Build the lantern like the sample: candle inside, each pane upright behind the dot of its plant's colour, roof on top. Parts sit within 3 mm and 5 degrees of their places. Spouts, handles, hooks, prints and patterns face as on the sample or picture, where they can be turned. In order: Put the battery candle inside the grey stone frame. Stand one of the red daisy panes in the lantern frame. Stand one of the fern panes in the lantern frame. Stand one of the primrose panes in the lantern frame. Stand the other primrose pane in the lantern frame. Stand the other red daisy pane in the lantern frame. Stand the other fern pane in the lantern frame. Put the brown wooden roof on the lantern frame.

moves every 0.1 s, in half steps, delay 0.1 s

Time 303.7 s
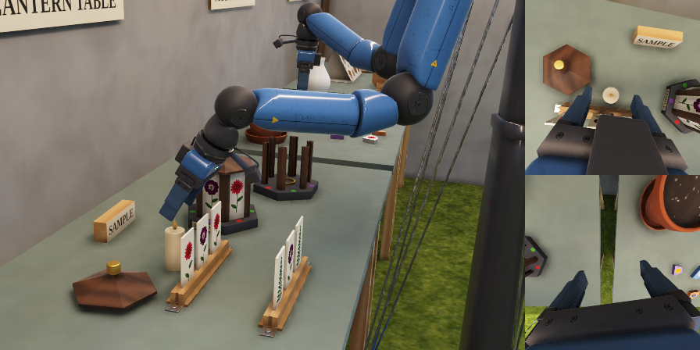C518 R534581718495600505506495600094e588547658 L463602514453587516531499595072e568548525

hold
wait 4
L502500501
hold
hold
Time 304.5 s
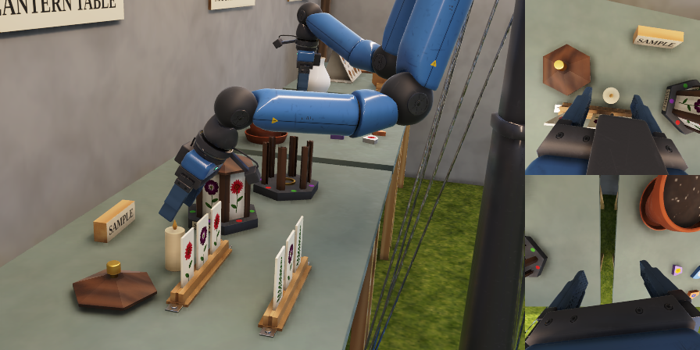C518 R534581718495600505506495600094e588547658 L463602514453587516531499595072e568548526

hold
L500510500
L499522502
L497538503
L495548503499500502478
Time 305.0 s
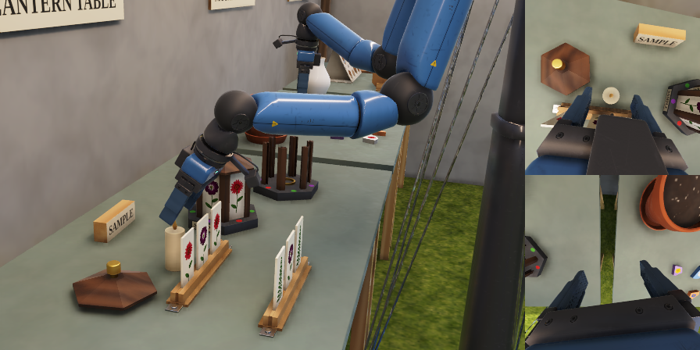C518 R534581718495600505506495600094e588547658 L463607515453587516531499595072e567548525

L498548501
L500542500
L500530500
L500518500
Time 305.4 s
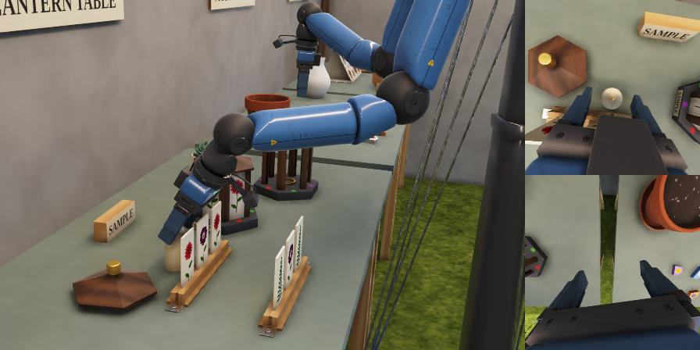C518 R534581718495600505506495600094e588547658 L462616515453587516531500595059e566547525

hold
L502502501
L502500501500500500460
L500500500500500500460
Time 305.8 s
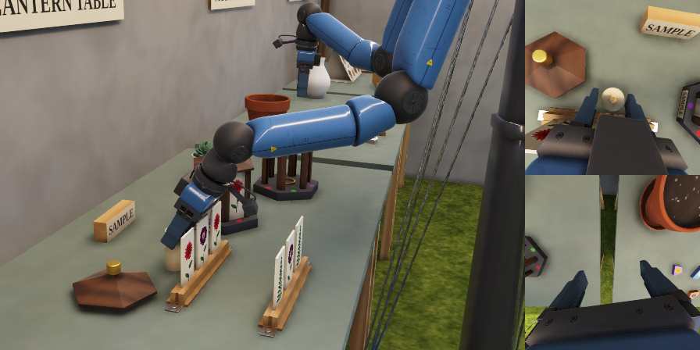C518 R534581718495600505506495600094e588547658 L462617515452587516531500595037e566547525

L500498500500500500463
hold
hold
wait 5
L500486500
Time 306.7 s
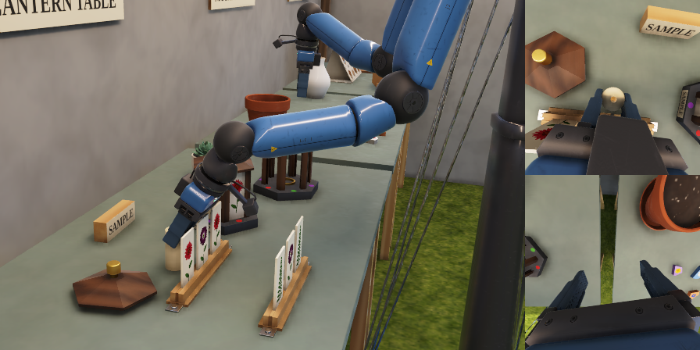C518 R534581718495600505506495600094e588547658 L462617515452587516531500595036e566547525

L500472500
L500454500
L501440502
L507430512
